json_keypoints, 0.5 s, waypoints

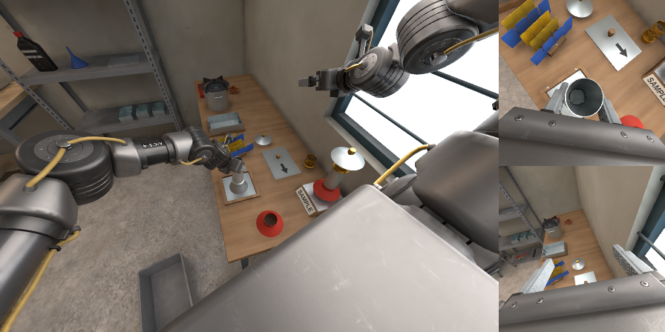R 452 -507 476, 84 -33 -42, -34 -94 5, 110. L 529 -238 154, 25 -50 -83, -89 -45 0, 51. Base. Camera 115 -41 698, 55 -34 -77, -53 -85 0
{"right": {"points": [351.2, -467.0, 527.1, 474.8, -445.7, 473.2, 430.0, -567.6, 479.3]}, "left": {"points": [499.1, -177.8, 253.6, 497.9, -254.0, 154.3, 561.0, -221.9, 154.1]}, "base": [0.0, 0.0, 0.000]}

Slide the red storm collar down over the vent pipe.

{"right": {"points": [351.5, -466.9, 527.0, 475.1, -445.7, 473.1, 430.3, -567.6, 479.3]}, "left": {"points": [493.6, -165.6, 257.9, 480.6, -247.8, 158.7, 567.2, -203.8, 158.5]}, "base": [-0.1, 0.0, 0.000]}
